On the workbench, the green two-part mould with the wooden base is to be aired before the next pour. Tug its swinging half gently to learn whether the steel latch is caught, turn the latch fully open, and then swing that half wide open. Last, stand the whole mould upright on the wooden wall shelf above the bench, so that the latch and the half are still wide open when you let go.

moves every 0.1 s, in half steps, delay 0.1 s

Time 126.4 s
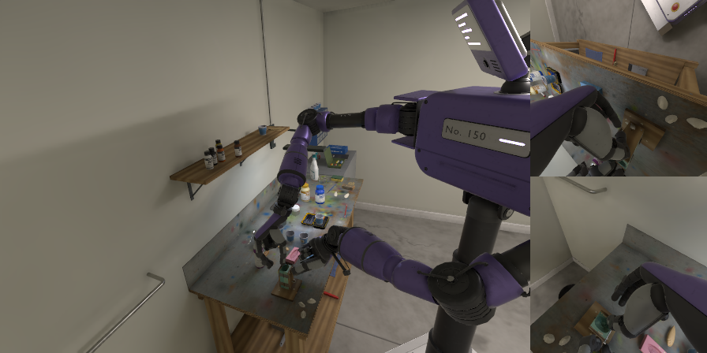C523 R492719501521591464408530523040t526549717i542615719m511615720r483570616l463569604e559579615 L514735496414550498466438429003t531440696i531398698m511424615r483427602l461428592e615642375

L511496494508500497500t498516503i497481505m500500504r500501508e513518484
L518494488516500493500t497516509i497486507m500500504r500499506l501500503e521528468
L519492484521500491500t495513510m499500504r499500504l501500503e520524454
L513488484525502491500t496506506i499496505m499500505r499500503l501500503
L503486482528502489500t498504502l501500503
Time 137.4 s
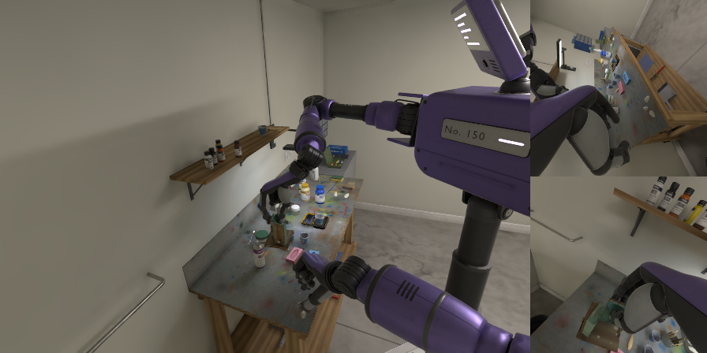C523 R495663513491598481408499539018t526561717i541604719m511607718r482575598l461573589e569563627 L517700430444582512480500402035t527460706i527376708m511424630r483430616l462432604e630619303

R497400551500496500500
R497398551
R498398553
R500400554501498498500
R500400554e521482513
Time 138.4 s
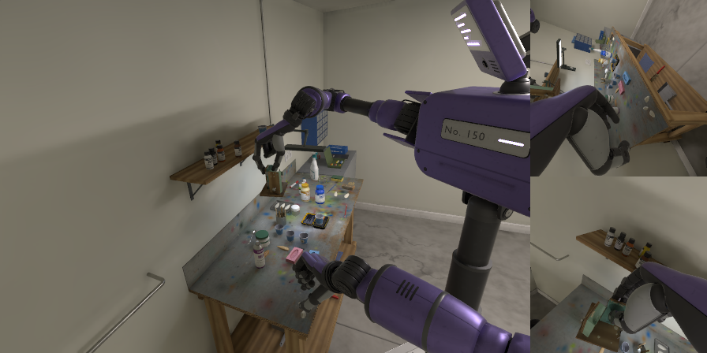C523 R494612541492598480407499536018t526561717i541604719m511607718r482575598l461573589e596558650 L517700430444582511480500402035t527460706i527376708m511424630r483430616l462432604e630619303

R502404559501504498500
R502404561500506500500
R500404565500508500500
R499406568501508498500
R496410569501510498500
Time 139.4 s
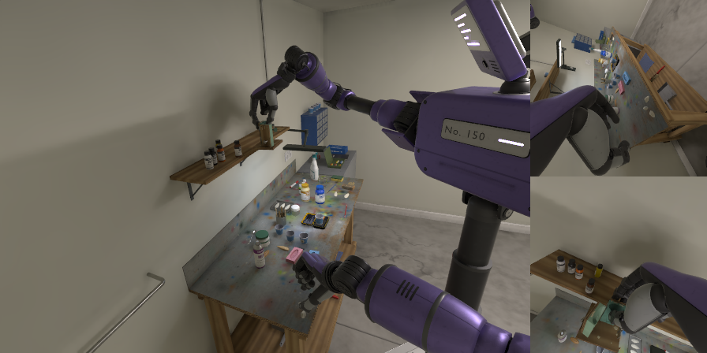C523 R491567577489598481415501553018t526561717i541604719m511607718r482575598l461573589e605555654 L518700430444582511480500402035t527460706i527376708m511424630r483430616l462432604e630620303

R488460553502524501500
R491470539504518501500
R496482520504510501500 L504498500
hold
R502496501502502501500
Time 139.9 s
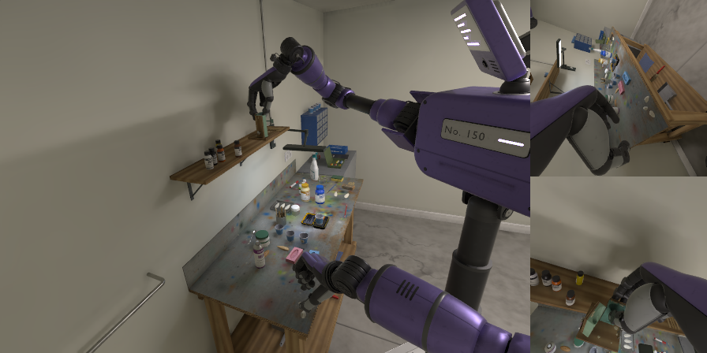C523 R488560588486598483424500565018t526561717i541604719m511607718r482575598l461573589e603552653 L518700430444582511480500402035t527460706i527376708m511424630r483430616l462432604e630620303

hold
R502496501
R494498504
R482502512
R465508523
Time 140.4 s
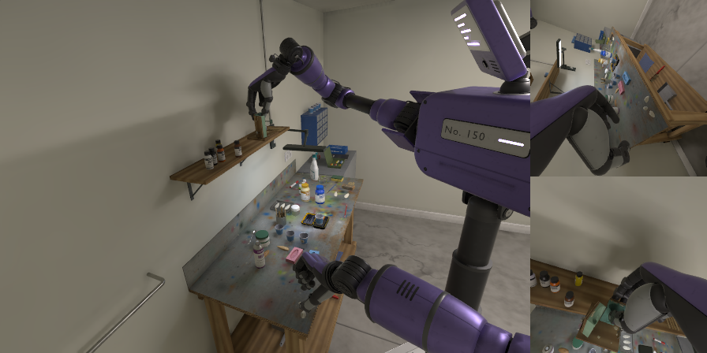C523 R486560589486598485424500565018t526561717i541604719m511607718r482575598l461573589e602551653 L518700430444582511480500402035t527460706i527376708m511424630r483430616l462432604e630620303

R448512533497500501500
R438516538497500503500
R435516539498502506500e473486481
R440514539499502508500e473486481
R446512534e471488480
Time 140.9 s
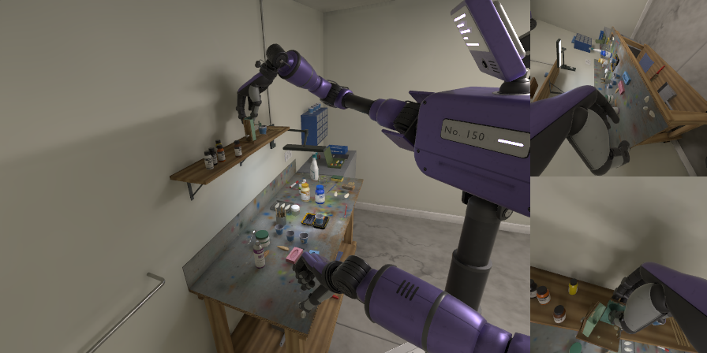C523 R470566597488598483424502565018t526561717i541604719m511607718r482575598l461573589e600551651 L517701430444582511480500402035t527460706i527376708m511424630r483430616l462432604e630620303

R459516527
R470518521
R481518514
R490516509500502506500i498486495m500489496
R496510505
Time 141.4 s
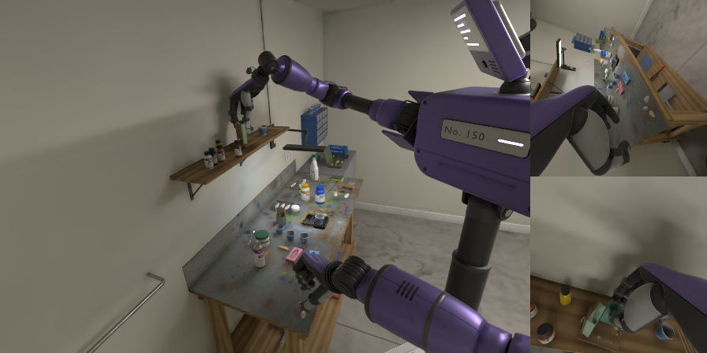C523 R460572603486598483424500565018t526561717i541604719m511607718r482575598l461573589e598551650 L517701430444582511480500402035t527460706i527376708m511424630r483430616l462432604e630620303

R499504504
hold
hold
R504496500
hold
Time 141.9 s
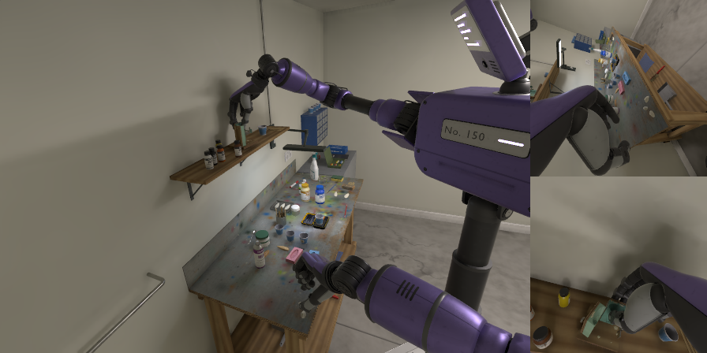C523 R459573603484597483424499565018t526561717i542603719m511607719r482575598l461573589e599553651 L517701430444582511480500402035t527460706i527376708m511424630r483430616l462432604e630620303

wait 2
R504496501
R504500501
R506506500
R506508500
R504508501
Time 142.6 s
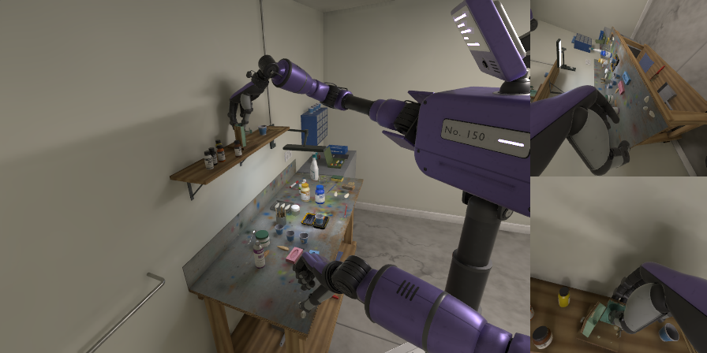C523 R459575603484597483424499565018t526561717i542603719m511607719r482575598l461573589e599553651 L518700430444582511480500402035t527460706i527376708m511424630r483430616l462432604e630620303

R504506501
R504506500
R506508500498500499500
R504496501
L504498501
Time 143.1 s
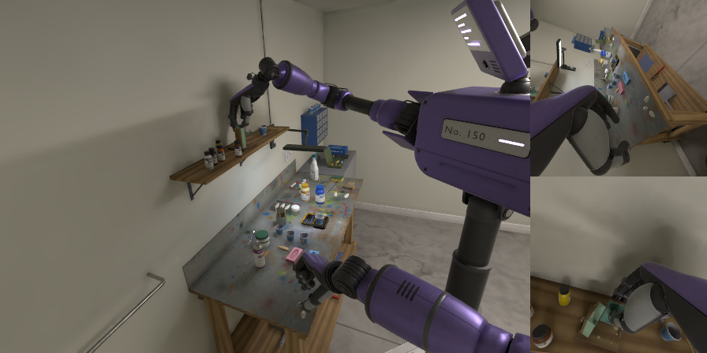C523 R459577603484597483424499565018t526561717i542603719m511607719r482575598l461573589e600554651 L518700430444582511480500402035t527460706i527376708m511424630r483430616l462432604e630620303

hold
hold
hold
R506496502
R506498502t501517495i498491497m499492497
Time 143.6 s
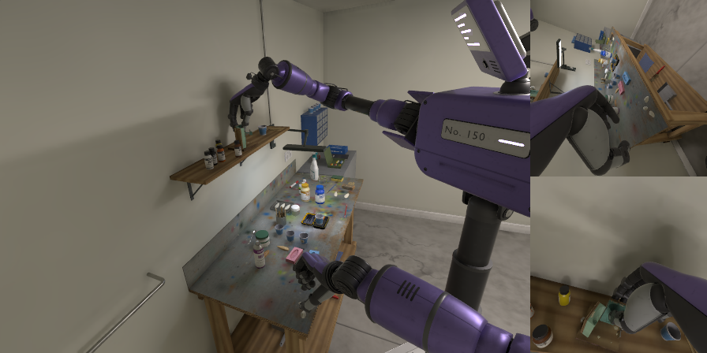C523 R459577603484597483424499565018t526561717i542603719m511607719r482575598l461573589e599554651 L518700430444582511480500402035t527460706i527376708m511424630r483430616l462432604e630620303

Rt500505499i499497499m500498499
Rt500499500i500501500m500501500l500500501
Rt500498500i500502500m500502500l500500501
Rt500497500i500503500m500503500l501500500
Rt500495500i500505500m500505500r500500501l501500500
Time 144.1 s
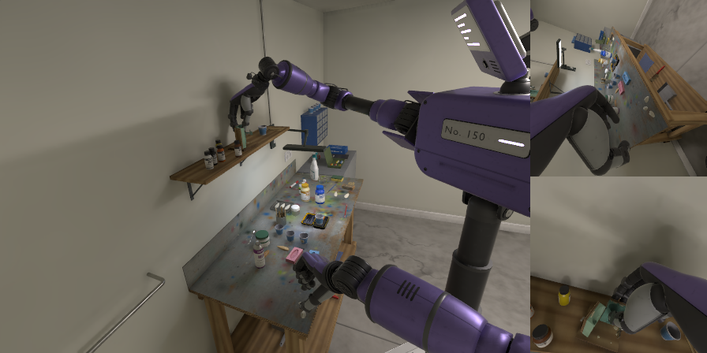C523 R459577603484597483424499565022t527559717i542605719m511609719r482575598l461573589e599554651 L518700430444582511480500402035t527460706i527376708m511424630r483430616l462432604e630620303

Rt500490500i500508500m500507500r500497507l501499503
Rt500492500i500507500m500504500r500498506l501496509
Rr500497512l501498506
Rr501498508l502496506
R504496501r501499508l501497505
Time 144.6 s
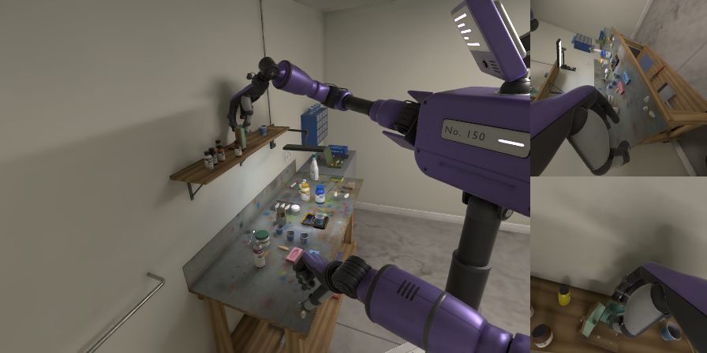C523 R459577603484597483424499565040t526549717i542614719m511615719r482572606l462570596e599554651 L518700430444582511480500402035t527460706i527376708m511424630r483430616l462432604e630620303

R504490501l501498505
R506482502r499500503l501500503
R507468505r499500502l501501502
R509456506l500501502
R509450506l500501502
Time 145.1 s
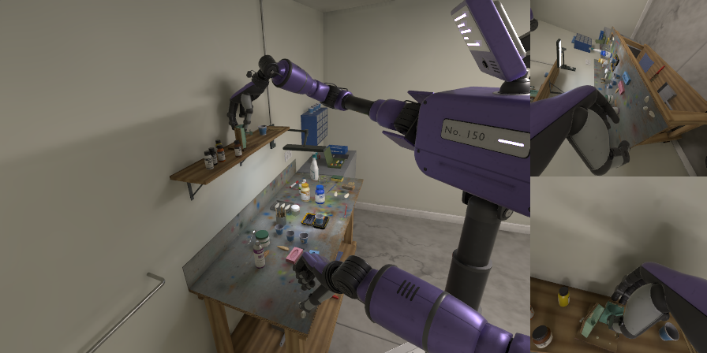C523 R459573604484597482424499565040t526549717i542614719m511615719r483570615l463567602e599553651 L518700430444582511480500402035t527460706i527376708m511424630r483430616l462432604e630620303

R509448506
R510442506502500501500 L504498501
R519438507
R541438505502500505500
R561442503505500509500
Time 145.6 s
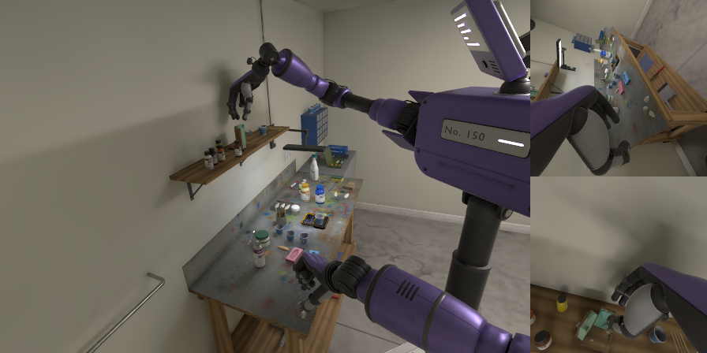C523 R461559606484597483424499565040t526549717i542614719m511615719r483571616l462568604e597549649 L518700430444582511480500402035t527460706i527376708m511424630r483430616l462432604e630620303

R589450498507500514500
R605460496509500514500
R607468495507500514500
R597472495506498511500
R571480496503496503500
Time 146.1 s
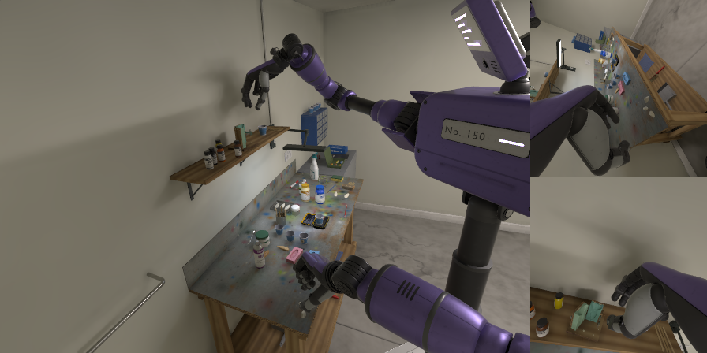C523 R482547606469594490427483566040t526549717i542615719m511615719r483571616l462568604e608557656 L518700430444582511480500402035t527460706i527376708m511424630r483430616l462432604e630620303

R544488498501496498500
R520496499
hold
hold
hold
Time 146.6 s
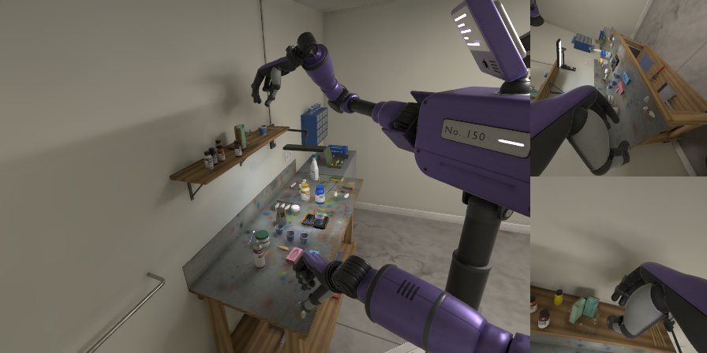C523 R492544605465593492427478564040t526549717i542614719m511615719r483571616l462568604e613561659 L518700430444582511480500402035t527460706i527376708m511424630r483430616l462432604e630620303

hold
hold
hold
hold
hold
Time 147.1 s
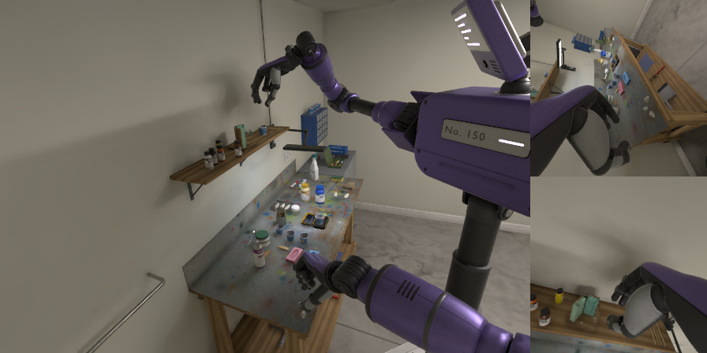C523 R493544605466594491426479564040t526549717i542614719m511615719r483571616l462568604e612560659 L518700430444582511480500402035t527460706i527376708m511424630r483430616l462432604e630620303

hold
hold
hold
hold
hold
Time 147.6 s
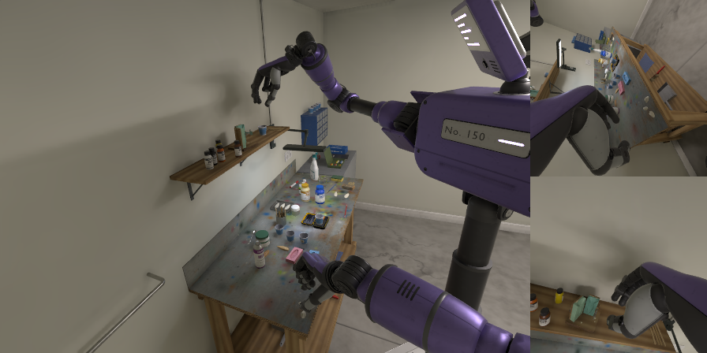C523 R493544605466594492426479564040t526549717i542614719m511615719r483571616l462568604e612560659 L518700430444582511480500402035t527460706i527376708m511424630r483430616l462432604e630620303

done
